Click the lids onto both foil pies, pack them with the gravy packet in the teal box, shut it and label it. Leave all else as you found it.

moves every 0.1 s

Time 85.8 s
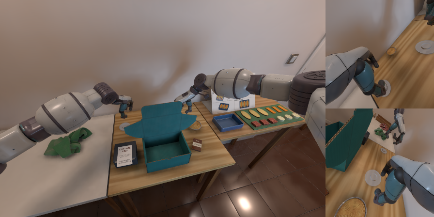C539 R531642412500600499400500495032t523522641i524593640m509554592e617549330 L441638405500600500478500402031t523478640i524407640m508446592e365586289 E493539

R458530500500487500500t500499499i500501500m500500501e461522521 L469541510501505500500t501501498i500498500m500500501
R461525501500488500500t501499496i500503499e462519517 L472535510501505499500t501502497
R471520500500491500500t501497497m500500502e469515513 L478527508501504499500
R481513500500494500500 L485519505i500498500
R492505500 L494508502500501500500
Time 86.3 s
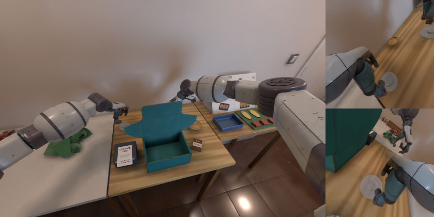C539 R515653412500600499402500478033t524521638i524595639m509554593e600558338 L429653409500600500471500404033t523479638i524405639m508446593e364590285 E493539

L499502500
R501500500
hold
R499502500
R500507498
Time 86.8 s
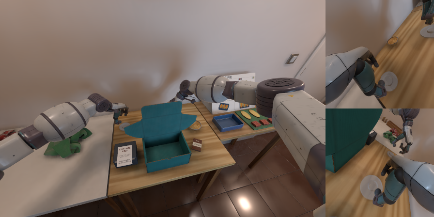C539 R514654412500600499402500478033t524521638i524595639m509554593e599559338 L429653409500600500471500404033t523479638i524405639m508446593e363590285 E493539

R501513496 L500500500
R503518495
R502521495
R502520497500499500500e498509500
R500515499e496506500
